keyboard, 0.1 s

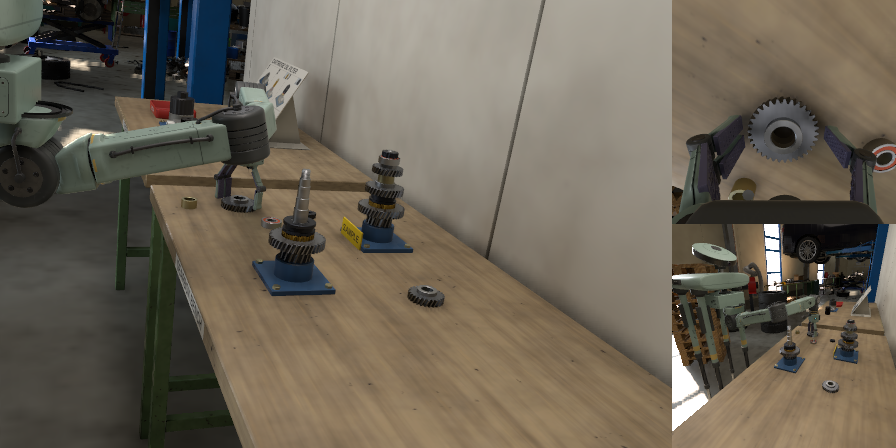R -166 476 1577, 0 100 0, 82 0 -58, 98. Base. Camera 496, 4 30 95, 99 -14 0

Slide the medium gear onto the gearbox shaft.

> x6
